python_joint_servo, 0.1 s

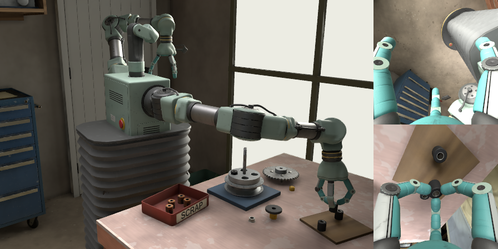R joints 98 82 -108 71 -123 94 -128, 386 -700 75, 0 -16 -99, 0 -99 16, 19, tips 0 -17 132, 16 9 131, -15 9 131. L joints -8 135 44 121 -71 106 -72, 290 247 398, 0 0 -100, 0 -100 0, 142, tips 0 82 147, 71 -41 147, -71 -41 147. Torso joints 319. Base. Camera -576 -1396 636, 50 83 -26, 86 -51 0
right.servo_j([1.702, 1.430, -1.884, 1.232, -2.146, 1.636, -2.239])
right.gripper.move(0.019)
right.move_thumb(0.000, -0.017, 0.132)
right.move_index(0.016, 0.009, 0.131)
right.move_middle(-0.015, 0.009, 0.131)
left.servo_j([-0.148, 2.362, 0.775, 2.113, -1.233, 1.857, -1.250])
left.gripper.move(0.142)
left.move_thumb(0.000, 0.082, 0.147)
left.move_index(0.071, -0.041, 0.147)
left.move_middle(-0.071, -0.041, 0.147)
torso.move(0.319)
base.move(0.000, 0.000, 0.000)

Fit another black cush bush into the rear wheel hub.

right.servo_j([1.778, 1.496, -1.850, 1.517, -2.287, 1.829, -2.041])
right.gripper.move(0.005)
right.move_thumb(0.000, -0.003, 0.122)
right.move_index(-0.002, -0.001, 0.117)
right.move_middle(0.002, -0.001, 0.117)
left.servo_j([-0.150, 2.363, 0.775, 2.112, -1.233, 1.856, -1.249])
